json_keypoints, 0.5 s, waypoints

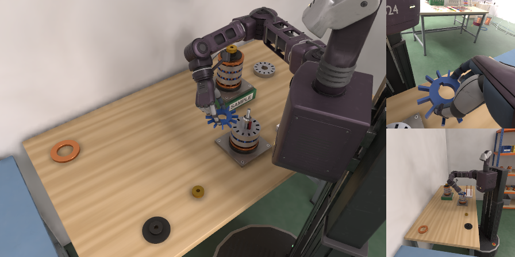R 301 -89 228, -52 -7 -85, -13 99 0, 35, tips 13 8 105, 12 73 105, 5 38 53, -9 36 47, -18 35 43. Base. Camera 104 586 891, 27 -64 -72, -92 -39 0
{"arm": {"points": [363.7, -81.0, 330.6, 304.8, -116.7, 228.6, 297.8, -62.3, 228.3], "thumb": [12.8, 8.1, 104.6], "index": [12.4, 73.1, 105.3], "middle": [5.0, 37.9, 52.6], "ring": [-8.6, 36.3, 46.9], "little": [-18.2, 34.7, 42.8]}, "base": [0.0, 0.0, 0.000]}

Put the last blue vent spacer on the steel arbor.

{"arm": {"points": [345.1, -69.9, 339.2, 288.8, -105.0, 237.3, 279.1, -66.6, 237.1], "thumb": [15.1, 39.0, 97.6], "index": [15.4, 42.0, 99.5], "middle": [5.0, 37.9, 52.5], "ring": [-8.9, 35.7, 46.5], "little": [-17.8, 34.6, 42.7]}, "base": [-0.1, 0.0, 0.000]}
